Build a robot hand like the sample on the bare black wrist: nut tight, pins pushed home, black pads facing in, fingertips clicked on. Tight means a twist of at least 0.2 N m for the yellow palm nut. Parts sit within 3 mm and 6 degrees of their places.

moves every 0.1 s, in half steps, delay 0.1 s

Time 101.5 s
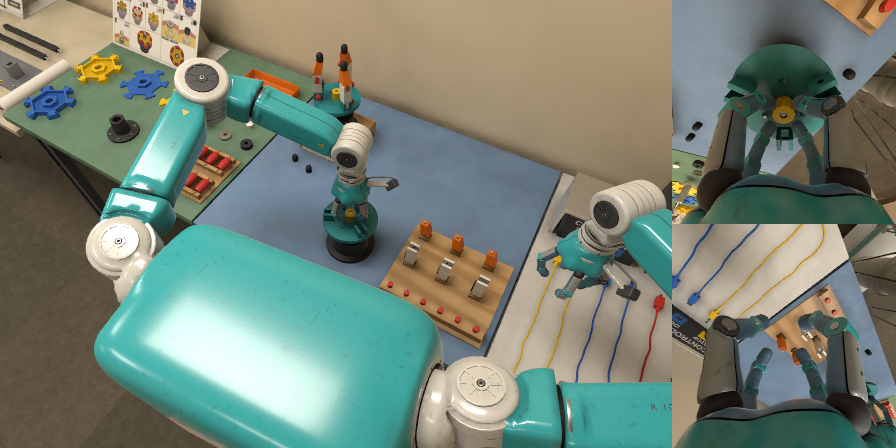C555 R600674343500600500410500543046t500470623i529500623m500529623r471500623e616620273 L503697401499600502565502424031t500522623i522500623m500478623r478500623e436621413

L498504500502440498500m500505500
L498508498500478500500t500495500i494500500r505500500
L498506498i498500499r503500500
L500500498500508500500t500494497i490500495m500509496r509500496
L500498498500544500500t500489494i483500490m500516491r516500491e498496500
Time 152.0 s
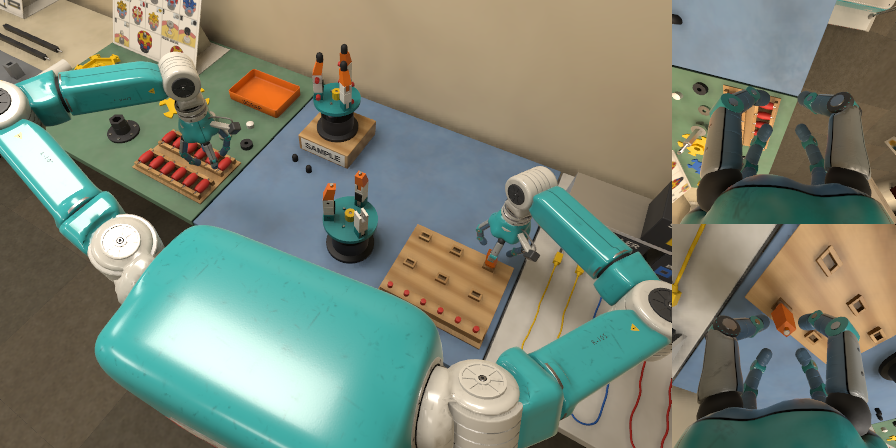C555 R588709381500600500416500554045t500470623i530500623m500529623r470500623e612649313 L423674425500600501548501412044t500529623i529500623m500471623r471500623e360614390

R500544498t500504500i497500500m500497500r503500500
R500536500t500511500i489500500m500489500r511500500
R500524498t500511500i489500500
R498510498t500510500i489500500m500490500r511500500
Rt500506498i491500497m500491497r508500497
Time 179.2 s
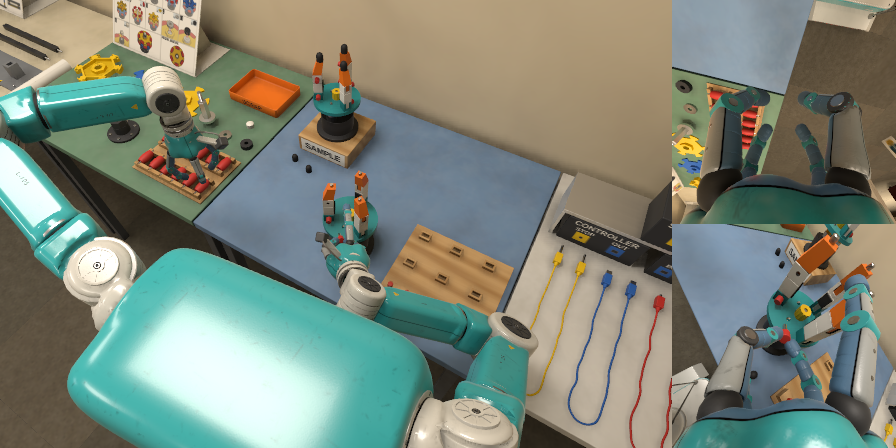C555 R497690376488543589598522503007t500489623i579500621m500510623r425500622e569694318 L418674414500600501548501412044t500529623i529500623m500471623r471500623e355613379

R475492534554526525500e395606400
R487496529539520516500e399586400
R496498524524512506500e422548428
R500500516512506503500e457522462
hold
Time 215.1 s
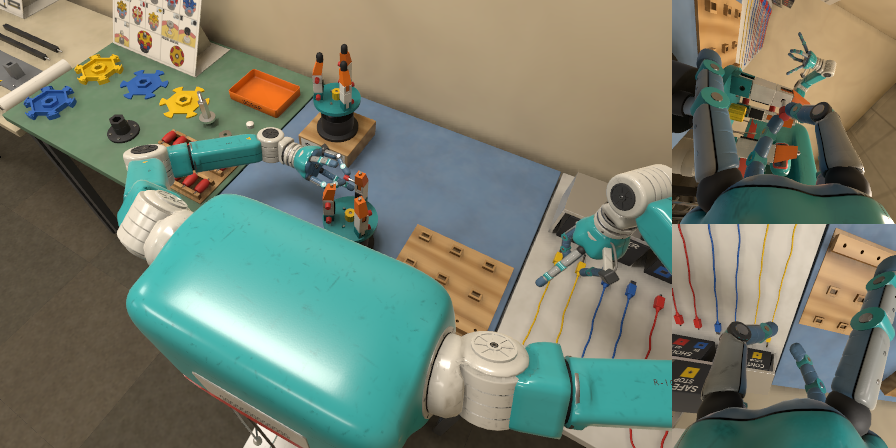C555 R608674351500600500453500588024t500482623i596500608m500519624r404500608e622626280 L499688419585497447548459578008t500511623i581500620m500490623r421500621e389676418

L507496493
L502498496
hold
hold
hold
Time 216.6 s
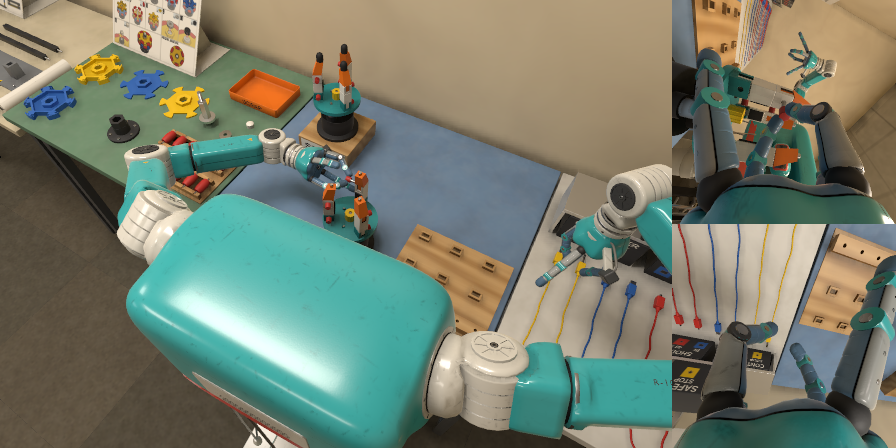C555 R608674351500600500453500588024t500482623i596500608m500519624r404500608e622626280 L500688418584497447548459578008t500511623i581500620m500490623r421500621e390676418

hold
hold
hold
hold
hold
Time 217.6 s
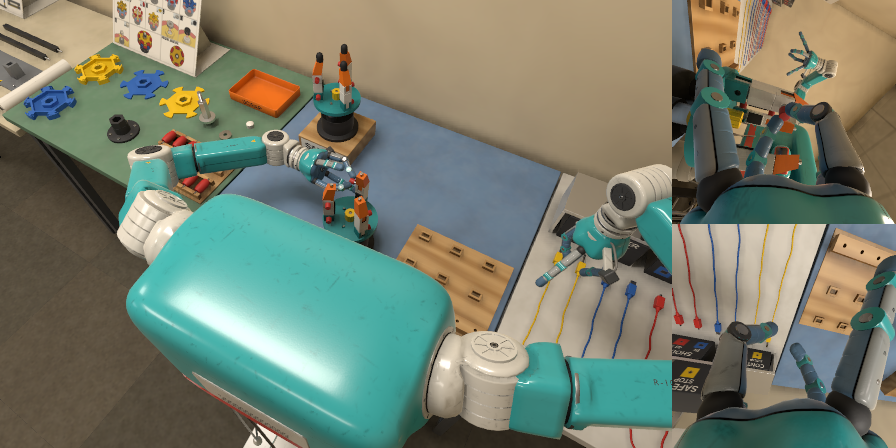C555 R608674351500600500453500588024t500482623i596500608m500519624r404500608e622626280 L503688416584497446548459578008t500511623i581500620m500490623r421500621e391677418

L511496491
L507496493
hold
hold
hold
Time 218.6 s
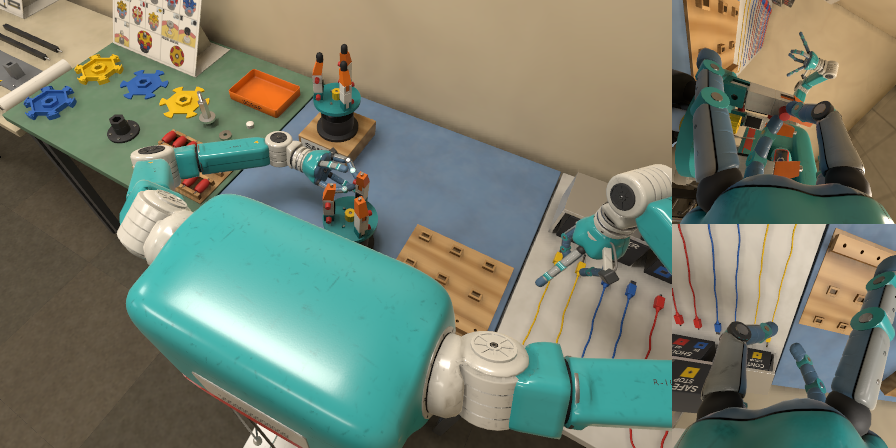C555 R608674351500600500453500588024t500482623i596500608m500519624r404500608e622626280 L504688415584497447548459578011t500513623i581500620m500489623r421500621e392677419

L498496502t500505500i504500497m500493500r495500497
L485492509i508500495r490500494
L473482513504504500500i511500492r487500491
L478450504522520500500i511500492
L491412491544536500500i507500494r492500494
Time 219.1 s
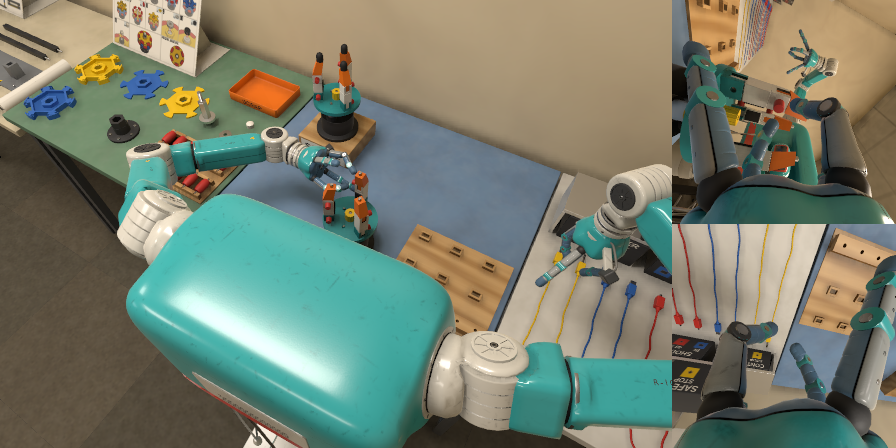C555 R608674351500600500453500588024t500482623i596500608m500519624r404500608e622626280 L501685417583499444550457575023t500518623i589500614m500482623r411500615e391676419

L504392474558546500500i506500495r494500495
L514390459564552500500i503500497
L526400442566554500500i503500497e582394546
L537418427566554500500i502500498r497500498
L551448412566554502500
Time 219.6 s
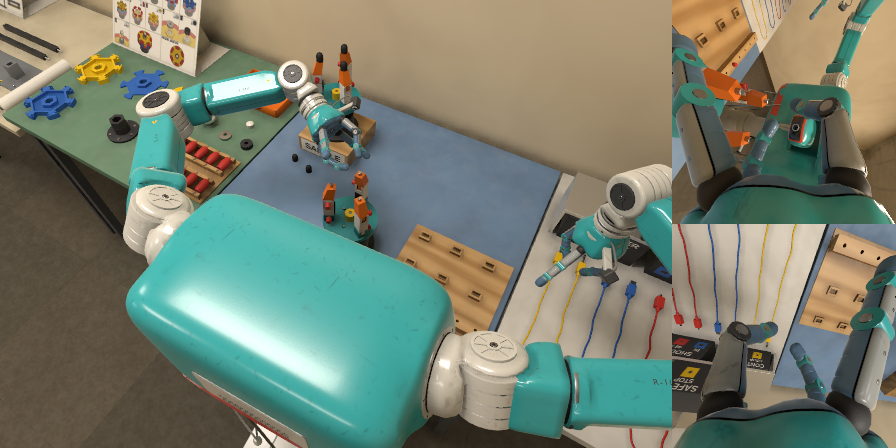C555 R608674351500600500453500588024t500482623i596500608m500519624r404500608e622626280 L504659406551538423571431512024t500518623i595500610m500481623r406500611e404651432

L561474403566554500500
L566502400564554500500r499500499
L566526402562550500500
L563548410560548500500
L558564415560548500500
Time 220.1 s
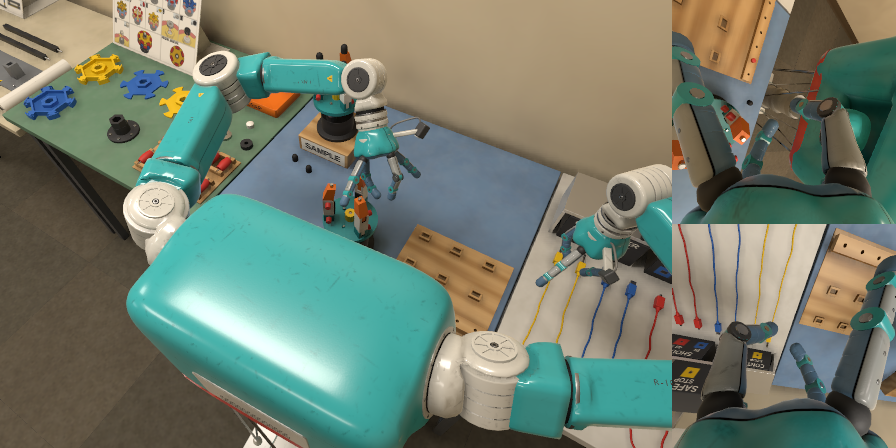C555 R608674351500600500453500588024t500482623i596500608m500519624r404500608e622626280 L520660381515581444558447439024t500518623i596500609m500481623r403500608e440630432

L554576423560548500500
L549582430558548500500
L540580442552544499500e604480420
L533574453546538498500e581486425
L519556472528524499500e551500451
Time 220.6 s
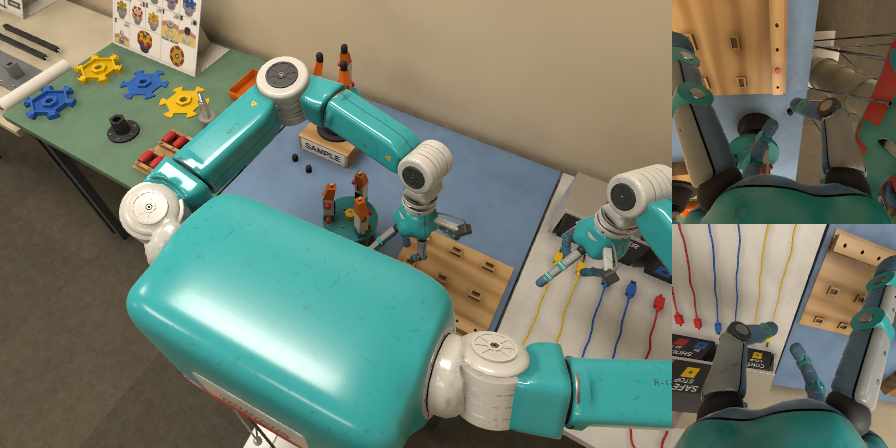C555 R608674351500600500453500588024t500482623i596500608m500519624r404500608e622626280 L534682363500600491522491403024t500518623i596500609m500481623r404500608e474622413

L507536487512510499500
L500516498
hold
hold
hold
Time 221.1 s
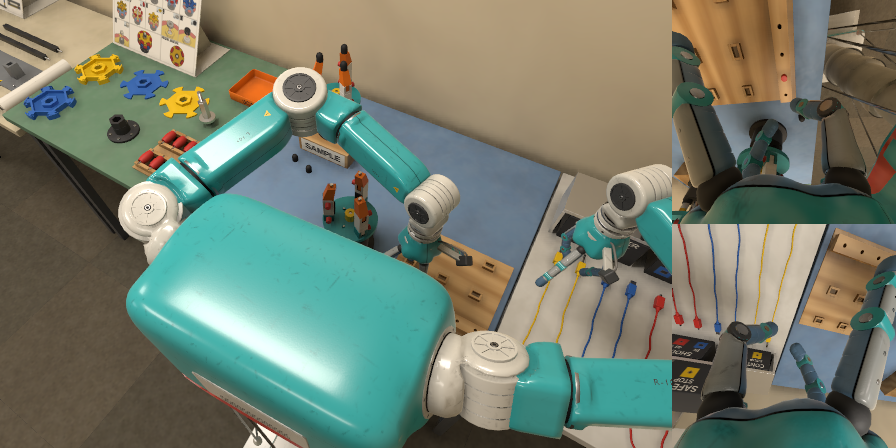C555 R608674351500600500453500588024t500482623i596500608m500519624r404500608e622626280 L535690361500600500514500401024t500518623i596500609m500481623r404500608e481623406

hold
Le501482494
Le501462486
Le502460484
hold
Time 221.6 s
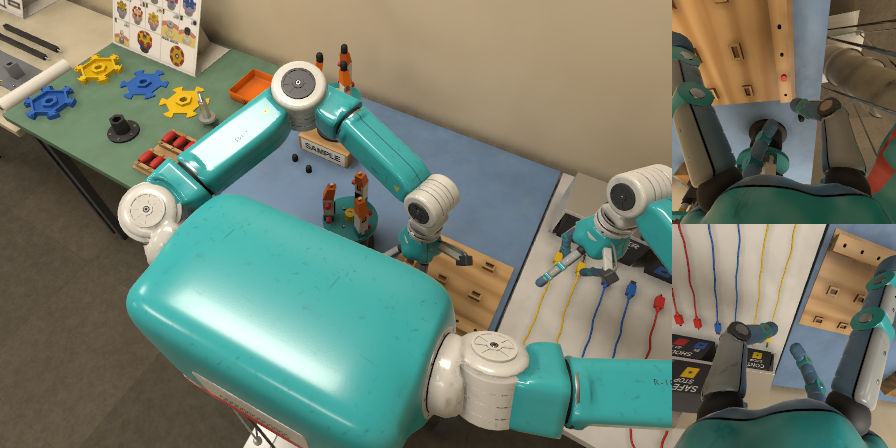C555 R608674351500600500453500588024t500482623i596500608m500519624r404500608e622626280 L535690361500600500514500401024t500518623i596500609m500481623r404500608e481619405

hold
hold
hold
L498512498
L498528498
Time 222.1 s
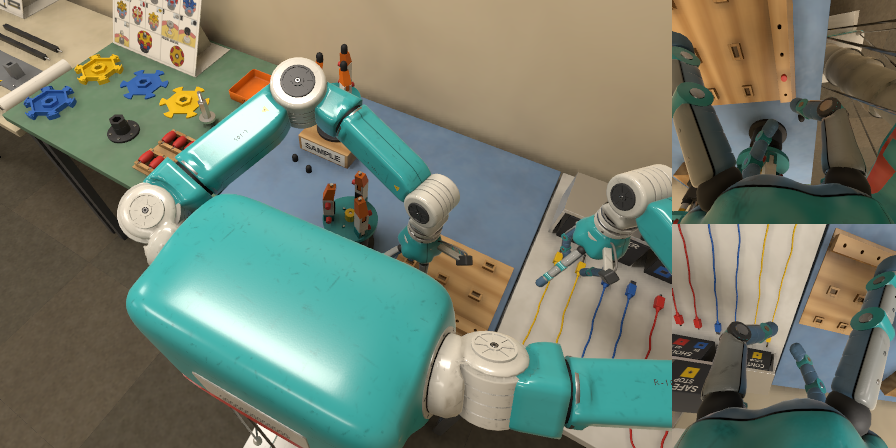C555 R608674351500600500453500588024t500482623i596500608m500519624r404500608e622626280 L535690361500600500514500401024t500518623i596500609m500481623r404500608e481616404

L498540500
L498546500
L498544498
L498540498
L500538500e504536504
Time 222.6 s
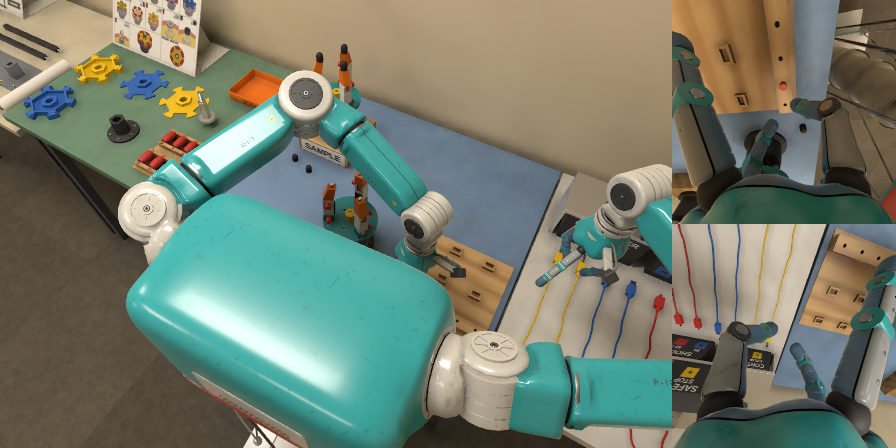C555 R608674351500600500453500588024t500482623i596500608m500519624r404500608e622626280 L535702361500600500514500401024t500518623i596500609m500481623r404500608e483622404

L500540500e503548506
L500540498e504546504
L498538498e504530498
L498538498e504522496
L500538500e504528496
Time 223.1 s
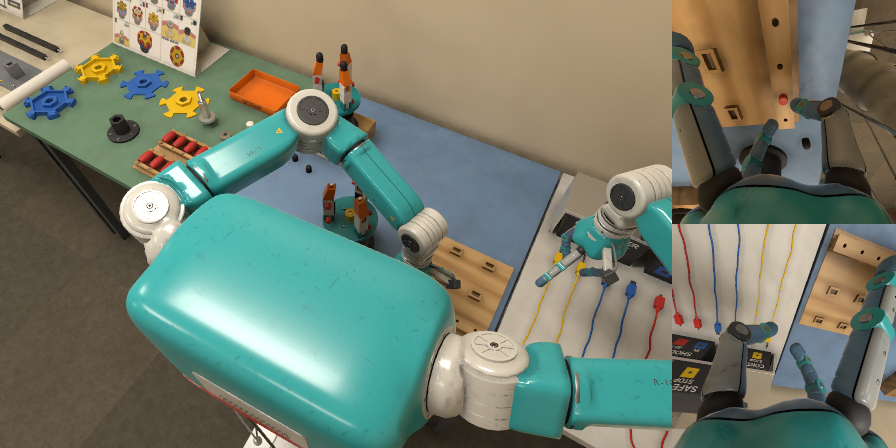C555 R608674351500600500453500588024t500482623i596500608m500519624r404500608e622626280 L535714361500600500514500401024t500518623i596500609m500481623r404500608e484633405

L500532500e502528498
L498524500t500496500m500504500e500526500
L500512498m500505500e500518500
Lt500496500m500505500e500510500
L500498498t500496500m500505500
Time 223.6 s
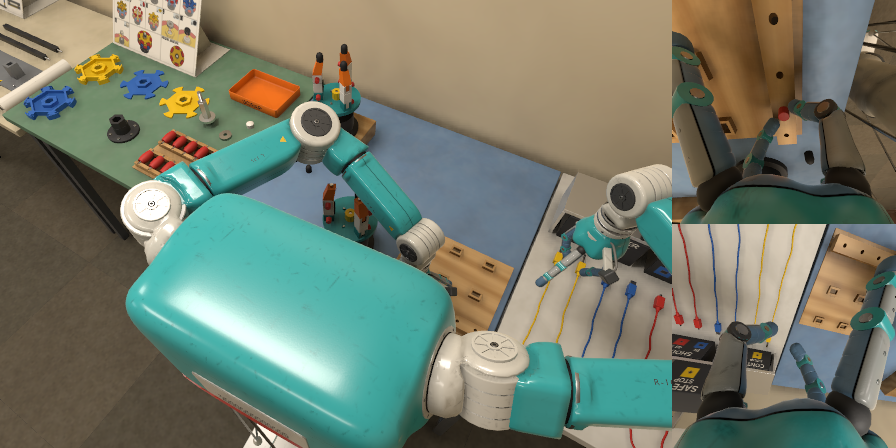C555 R608675351500600500453500588024t500482623i596500608m500519624r404500608e622626280 L535721361500600500514500401017t500515623i596500609m500484623r404500608e484639404

Lt500496500m500505500
Lt500496500m500505500
Lt500495500m500506500
L498496500t500498498m500505497r501500501
Lt500495497i497500503m500510494r504500503
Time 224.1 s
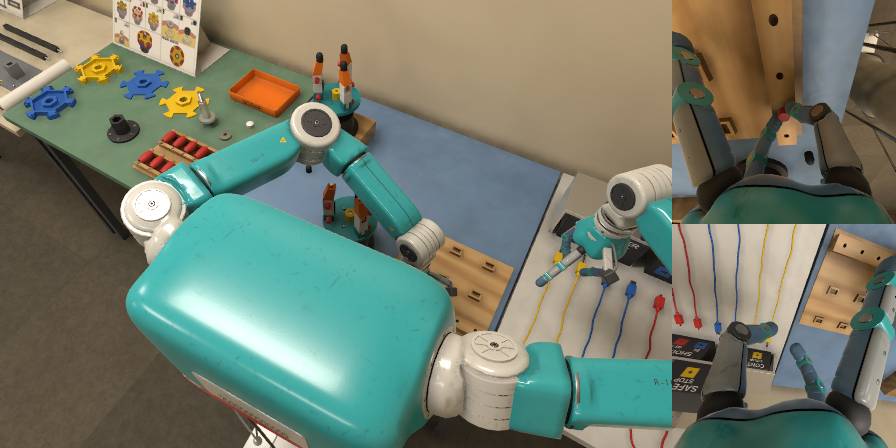C555 R608674351500600500453500588024t500482623i596500608m500519624r404500608e622626280 L535721361500600500514500401009t500511624i596500609m500488625r404500608e484640404

Lt500491494i495500504m500514490r505500504
Lt500491495i495500504m500513492r505500504
L500494498t500490495i495500504m500512494r505500504
L500480498i495500504m500512494r505500504
L500464500i494500504r506500504
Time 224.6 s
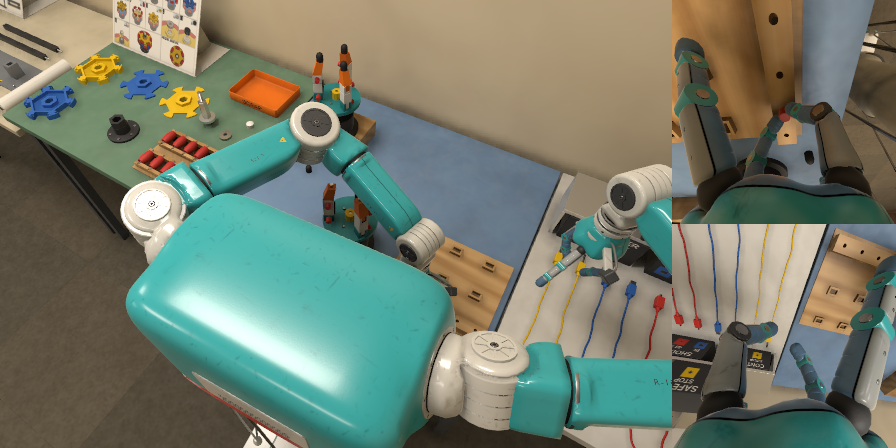C555 R608674351500600500453500588024t500482623i596500608m500519624r404500608e622626280 L535721361500600500514500401008t500511623i590500613m500490623r410500613e484640404

L500454502500500498500i494500504m500513493r506500504
L503450508501502494500i494500504r506500504
L511442529497506486500i494500503r506500503
L521436550494508477500i495500503r506500503
L525432573495512471500
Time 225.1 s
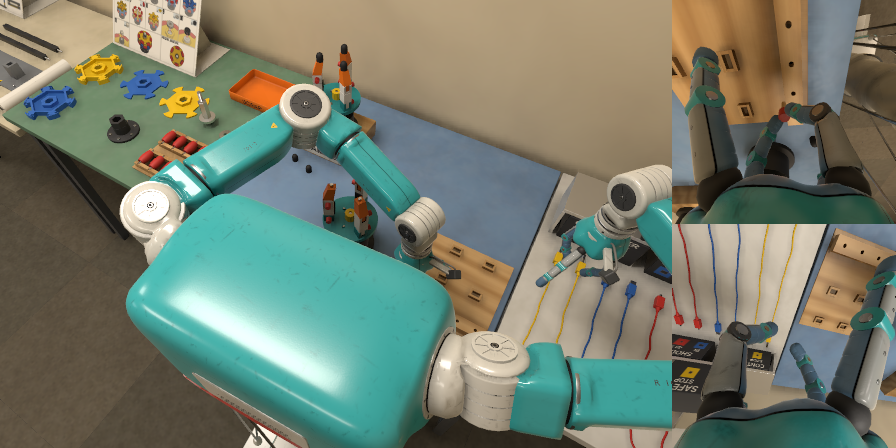C555 R608674351500600500453500588024t500482623i596500608m500519624r404500608e622626280 L537707366508600499511498401008t500511623i581500619m500489623r419500619e481633408

L525430591493514465500i496500502r505500502
L520436602491514463500
L513448612494514461500
L505460617494514461500
L495470618492514459500
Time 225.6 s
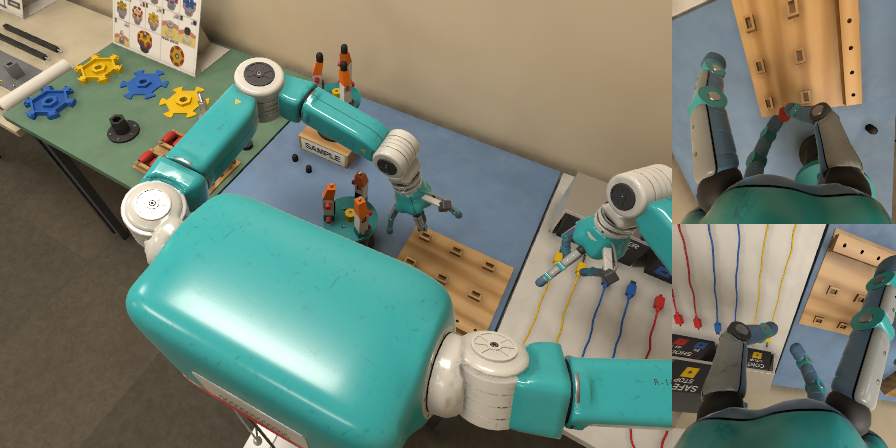C555 R608674351500600500453500588024t500482623i596500608m500519624r404500608e622626280 L544692393539591490497490401008t500510623i577500621m500489623r424500621e460630425

L482482621492516457500
L469492620492518453500
L454504606491520449500
L439514593489520447500
L419524569489520443500
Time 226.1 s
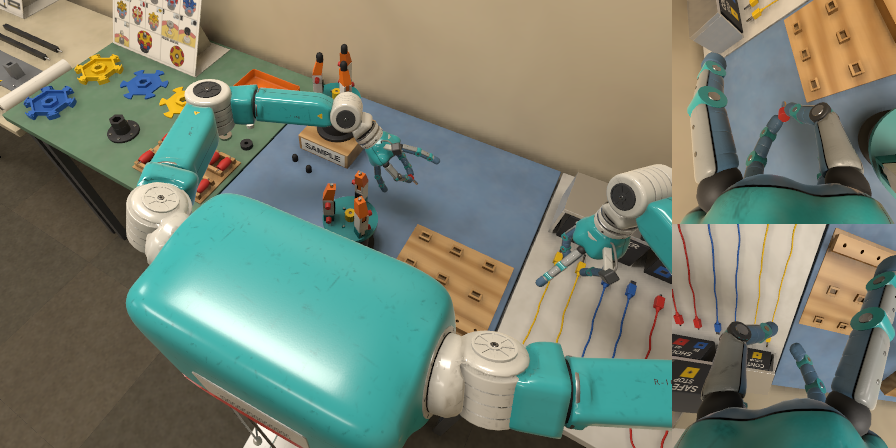C555 R608674351500600500453500588024t500482623i596500608m500519624r404500608e622626280 L536690424571565473475487404008t500510623i577500621m500489623r424500621e429647434

L401530543492522439500
L391534508492522439500i498500500
L390532477491522443500e420630414
L402526458493520449500e449630399
L416520450494518457500e491638379
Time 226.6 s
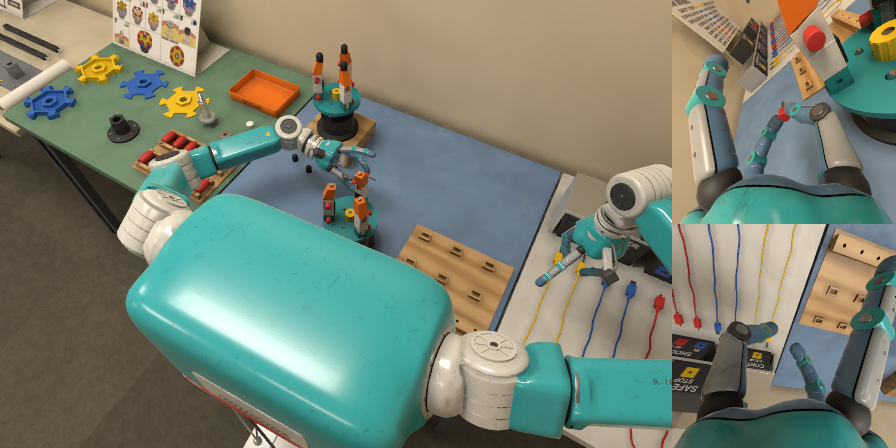C555 R608674351500600500453500588024t500482623i596500608m500519624r404500608e622626280 L509698429587519454454498411008t500510623i575500622m500489623r424500621e402682419

L440516454495514469500e523618386
L467512467496508482500e534578417
L490504479e528538456
L499500490
L500496496500502498500
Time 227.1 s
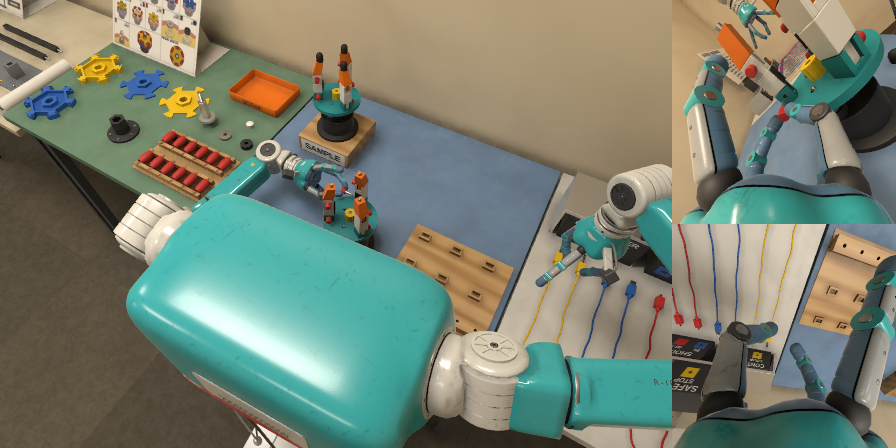C555 R608674351500600500453500588024t500482623i596500608m500519624r404500608e622626280 L497702420585500447447504415008t500510623i575500622m500489623r424500621e404707395

hold
hold
hold
hold
hold
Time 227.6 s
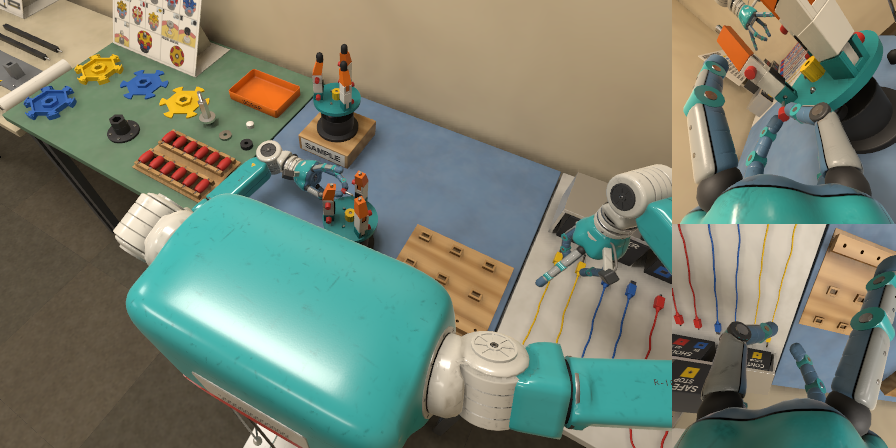C555 R608674351500600500453500588024t500482623i596500608m500519624r404500608e622626280 L497702420585499447447505415008t500510623i575500622m500489623r424500621e404708395

hold
L501496494502500502500
L501496490504498504500
L503496490
L509496491
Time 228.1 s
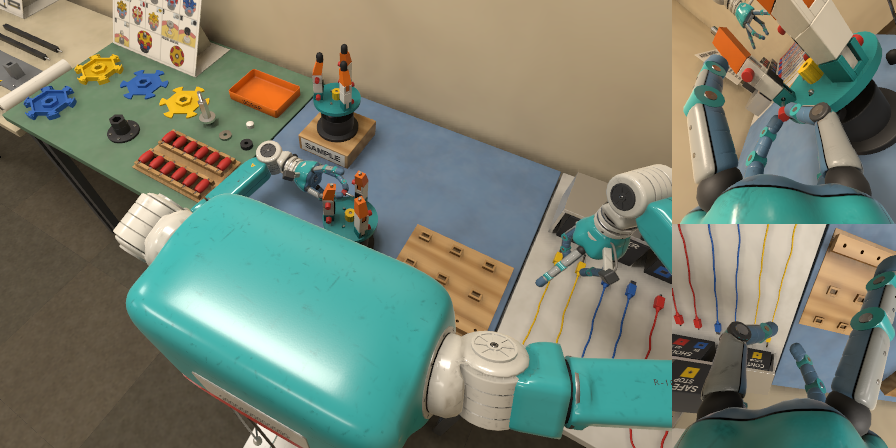C555 R608674351500600500453500588024t500482623i596500608m500519624r404500608e622626280 L498702419585502447447505415008t500510623i575500622m500489623r424500621e404708395

L511496491500500502500
L511496493
hold
hold
L502496496
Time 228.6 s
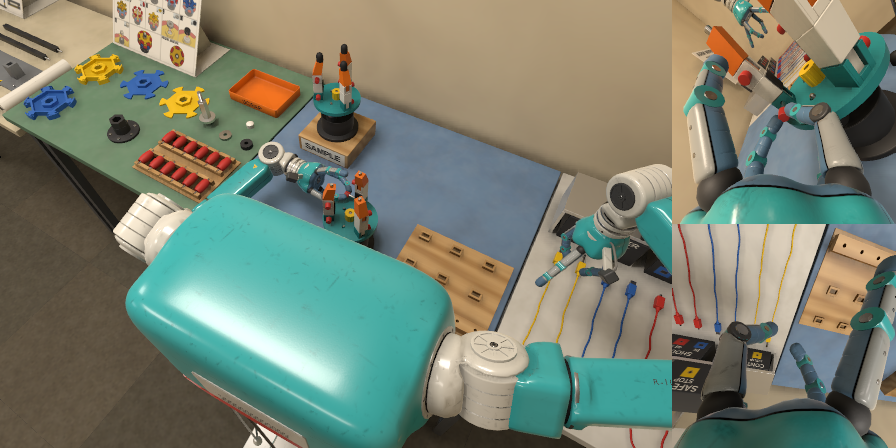C555 R608674351500600500453500588024t500482623i596500608m500519624r404500608e622626280 L500702418585503447447504415008t500510623i575500622m500489623r424500621e404708394

hold
hold
L498496500
L494496501
L494496503
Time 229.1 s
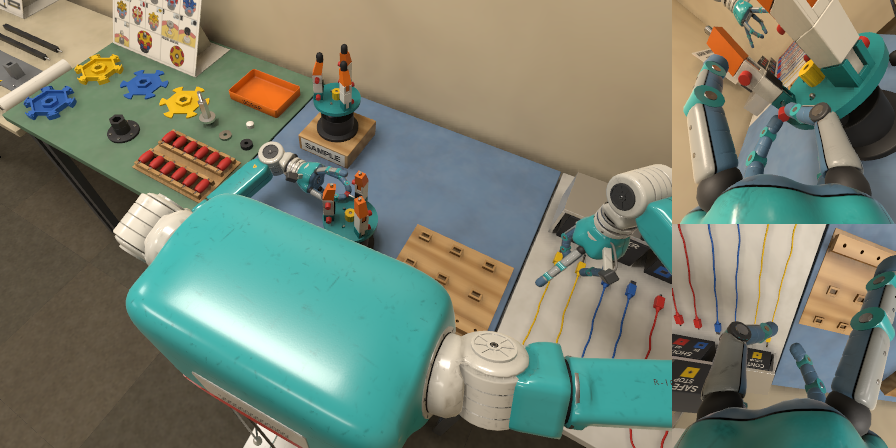C555 R608674351500600500453500588024t500482623i596500608m500519624r404500608e622626280 L499702418585503447447504415008t500510623i575500622m500489623r424500621e404708394

L498496504
hold
L502498498
L505498494
L507496495
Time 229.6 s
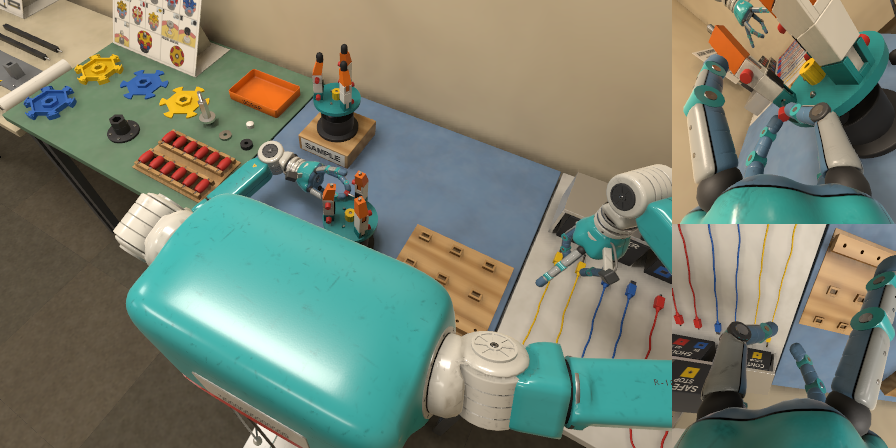C555 R608674351500600500453500588024t500482623i596500608m500519624r404500608e622626280 L499702418585503447447505415008t500510623i575500622m500489623r424500621e404708395

L504496496
hold
L500496498
hold
hold
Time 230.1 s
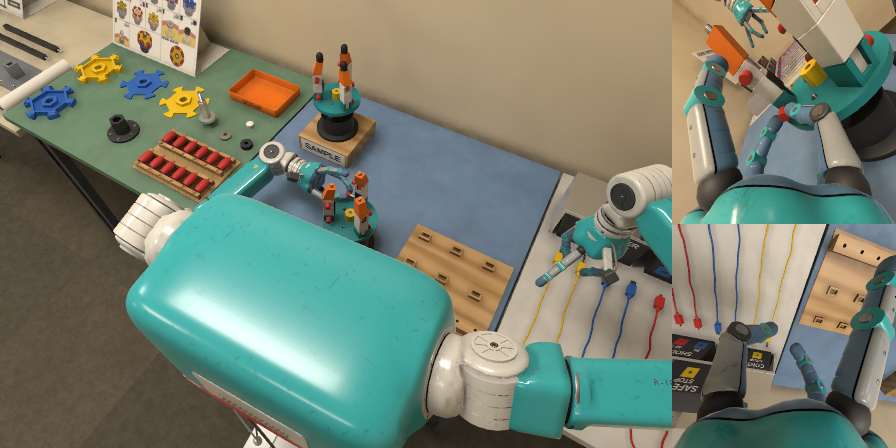C555 R608674351500600500453500588024t500482623i596500608m500519624r404500608e622626280 L500701418585503447447504415008t500510623i575500622m500489623r424500621e405708395

hold
L507498495
L511498491
L515496489
L515496489
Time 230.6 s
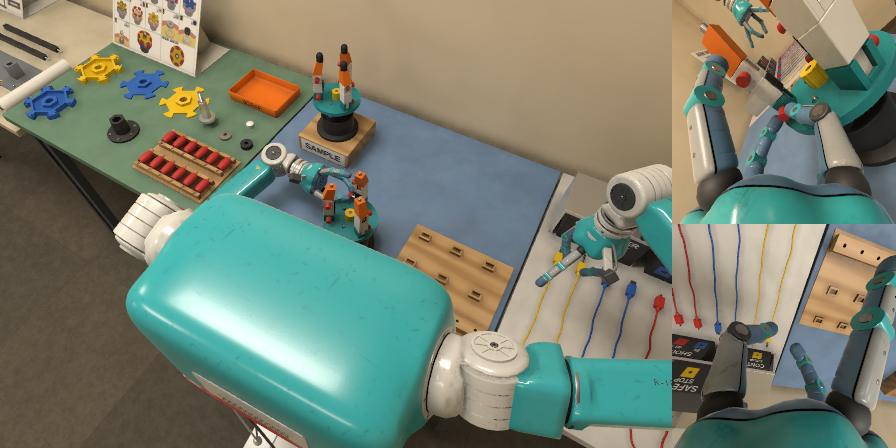C555 R608674351500600500453500588024t500482623i596500608m500519624r404500608e622626280 L502702416585503447447504415008t500510623i575500622m500489623r424500621e405708394

L511496491
L507496493
hold
hold
hold
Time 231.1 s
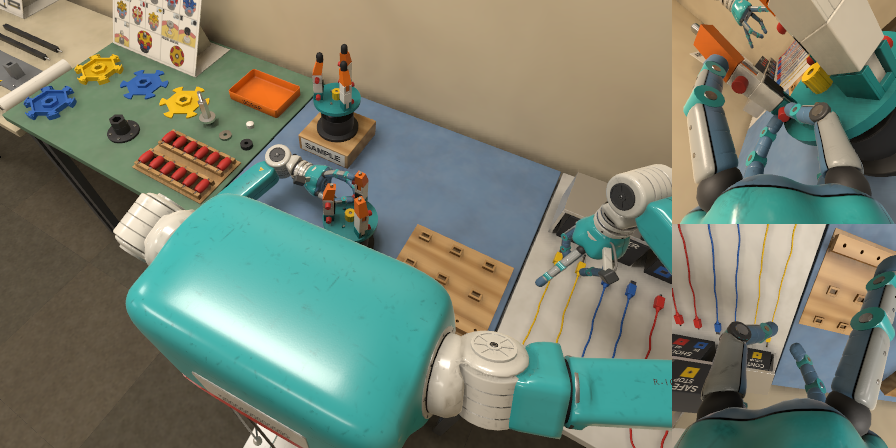C555 R608674351500600500453500588024t500482623i596500608m500519624r404500608e622626280 L504702415585503447447505415008t500510623i575500622m500489623r424500621e407709394

Lt500496498m500507497
Lt500501500m500501500
L500496498t500502500m500499500
Lt500503500m500497500
Lt500503500m500496500
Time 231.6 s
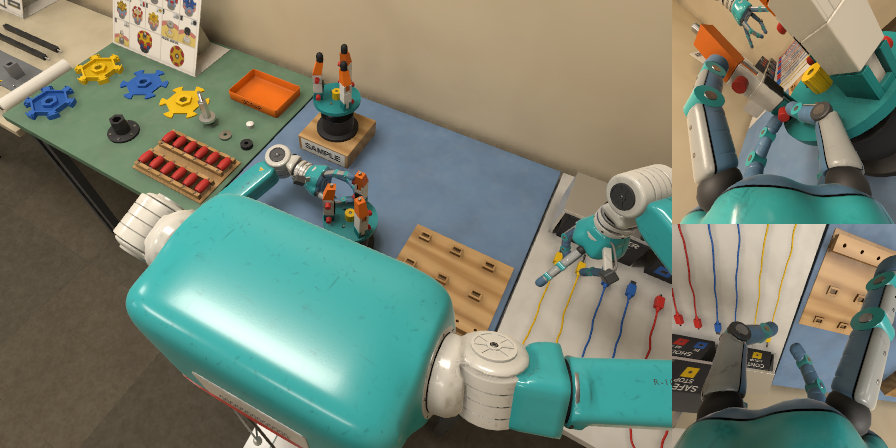C555 R608674351500600500453500588024t500482623i596500608m500519624r404500608e622626280 L504702415585503447447504415011t500512623i575500622m500488624r424500621e407709394

L496496502t500506500i506500497m500493499r494500497
L485494509i511500495m500495500r487500493
L472486515502498504500i515500492r487500493
L466454515504490522500i511500493r486500491
L469418511506482543500i510500493r490500493
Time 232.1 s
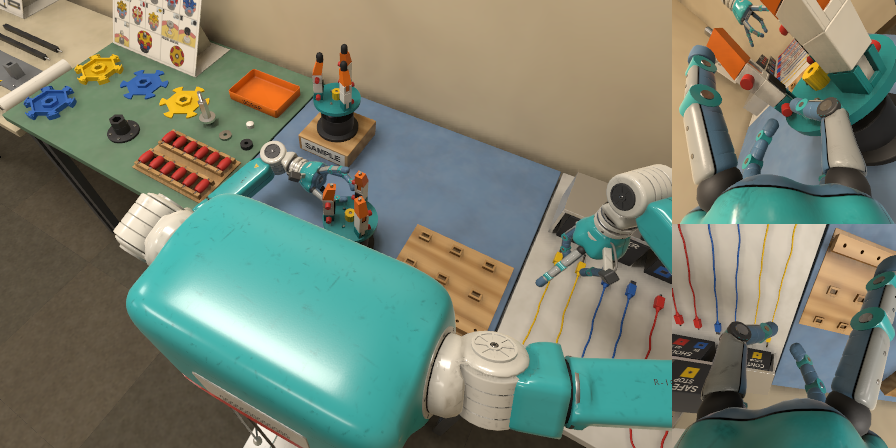C555 R608674351500600500453500588024t500482623i596500608m500519624r404500608e622626280 L500700417586506449448503414023t500518623i587500616m500482623r413500615e404708395

L471392505509478555500i508500494
L474380500508476561500r497500497
L481378488508474565500r499500499e480362601
L489382473508474563500r499500499
L505396450507474557500
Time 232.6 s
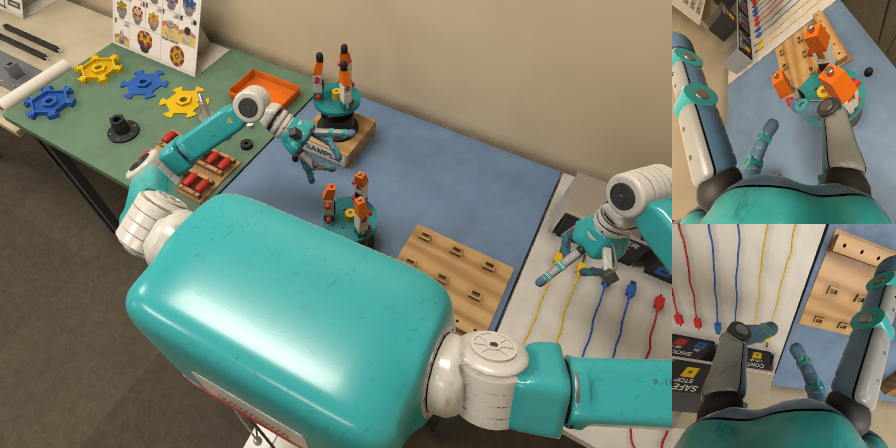C555 R608674351500600500453500588024t500482623i596500608m500519624r404500608e622626280 L494671418578556470471489405023t500518623i596500609m500482623r406500611e391681416

L517416429505476553500r497500497e587374573
L529450410506480547500e615404555
L536482395506482541500e631420537
L534516393504484539500r498500498
L530542396504482541500r498500498
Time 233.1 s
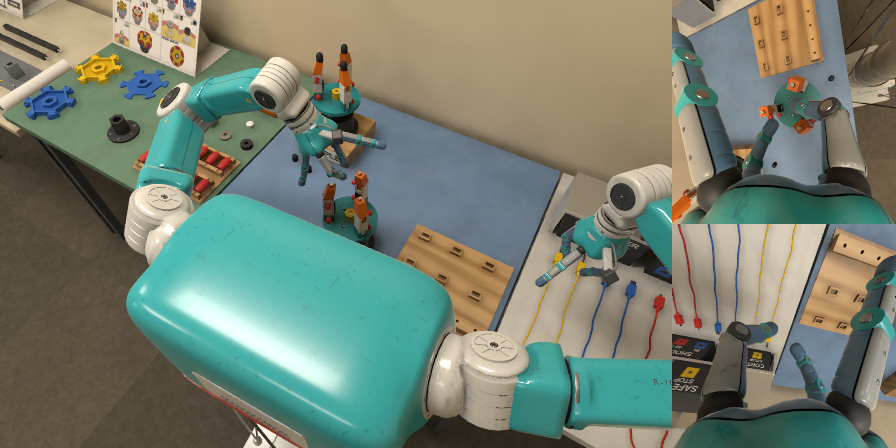C555 R608674351500600500453500588024t500482623i596500608m500519624r404500608e622626280 L500658396549586488496488401023t500518623i596500609m500482623r406500610e416649433

L521564406506480545500
L514574415507480549500
L505574428506480547500e612480466
L499570444506482543500e583466470
L497554466503488528500r498500498e550480479
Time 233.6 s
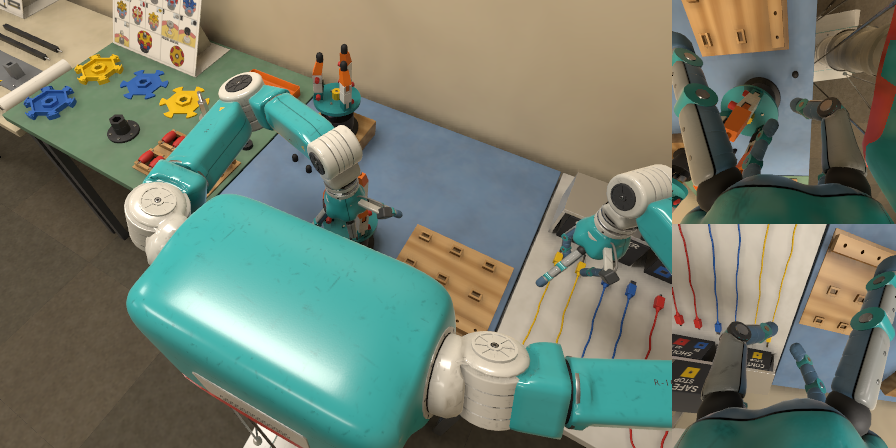C555 R608674351500600500453500588024t500482623i596500608m500519624r404500608e622626280 L503677373510599499517497402023t500518623i596500609m500482623r406500611e451640429

L498536484501494514500e523500488
L499516494500498504500e509508495
L498504498
Lr498500498
hold
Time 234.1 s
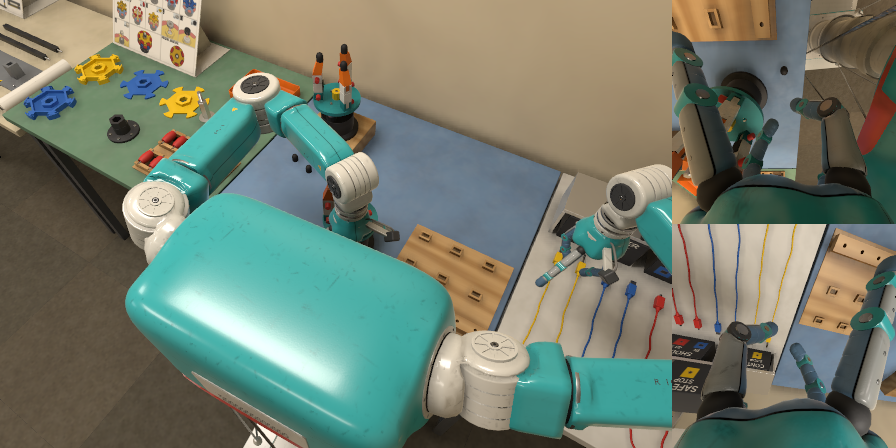C555 R608674351500600500453500588024t500482623i596500608m500519624r404500608e622626280 L503685370500600500522500402023t500518623i596500609m500482623r407500611e458638426

hold
Lt500507503i498500502m500493502r500500499
Lt500523506i491500507m500476505r506500504
Lt500537504i482500512m500458503r514500508
Lt500543498i480500512m500454498r516500508
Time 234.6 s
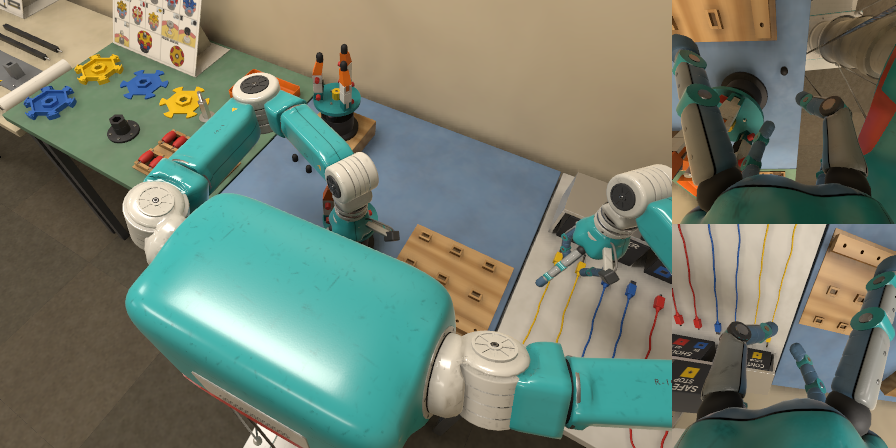C555 R608674351500600500453500588024t500482623i596500608m500519624r404500608e622626280 L503685370500600500522500402050t500532628i591500613m500469627r413500616e458638426

Lt500531495i484500508m500466495r511500505
Lt500520495m500481495r506500502
Lt500510497
hold
Lt500497500i496500500m500502499r504500500
